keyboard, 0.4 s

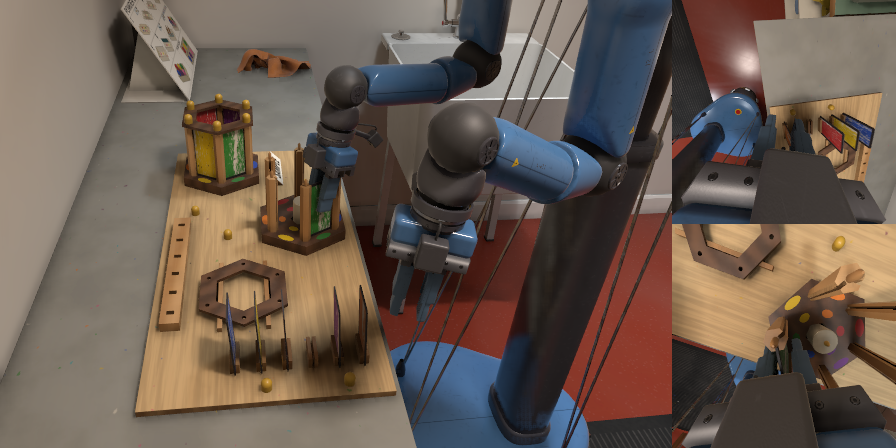R -4 617 945, -18 98 -13, -61 0 79, 23. L 114 504 545, -15 98 -12, -98 -14 14, 23. Base. Camera 726, 3 58 82, 100 -4 0

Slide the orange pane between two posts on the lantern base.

R> r33 L> a8 f14 w23 q3 l2
